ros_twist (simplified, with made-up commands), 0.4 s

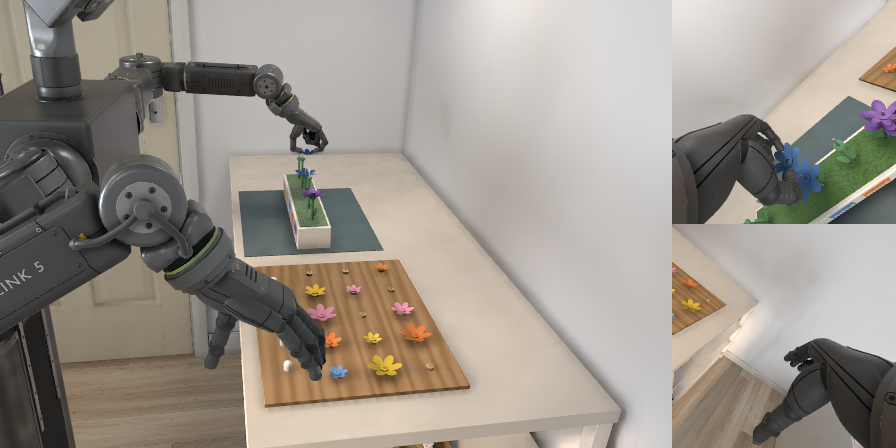R 360 -439 287, 0 0 -100, 100 0 0, 81, tips 13 -10 103, 18 89 104, 3 90 105, -11 90 102, -24 88 86. L 447 515 180, 0 0 -100, -100 -9 0, 16, tips 15 -19 91, 15 -58 92, 5 -37 56, -8 -34 50, -18 -34 45. Base. Camera 376 -924 661, 9 90 -42, 100 -8 4

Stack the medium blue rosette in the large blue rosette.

right_twist: {linear: {x: 0.000, y: 0.000, z: 0.000}, angular: {x: 0.00, y: 0.00, z: 0.00}}
right_gripper: {position: 0.081}
right_thumb: {thumb_x: 0.000, thumb_y: 0.000, thumb_z: 0.000}
right_index: {index_x: 0.000, index_y: 0.000, index_z: 0.000}
right_middle: {middle_x: 0.000, middle_y: 0.000, middle_z: 0.000}
right_ring: {ring_x: 0.000, ring_y: 0.000, ring_z: 0.000}
right_little: {little_x: 0.000, little_y: 0.000, little_z: 0.000}
left_twist: {linear: {x: -0.004, y: 0.008, z: -0.009}, angular: {x: 0.00, y: 0.00, z: 0.00}}
left_gripper: {position: 0.001}
left_thumb: {thumb_x: 0.000, thumb_y: 0.000, thumb_z: 0.000}
left_index: {index_x: 0.000, index_y: 0.000, index_z: 0.000}
left_middle: {middle_x: 0.000, middle_y: 0.000, middle_z: 0.000}
left_ring: {ring_x: 0.000, ring_y: 0.000, ring_z: 0.000}
left_little: {little_x: 0.000, little_y: 0.000, little_z: 0.000}
cmd_vel: {linear: {x: 0.000, y: 0.000}, angular: {z: 0.000}}
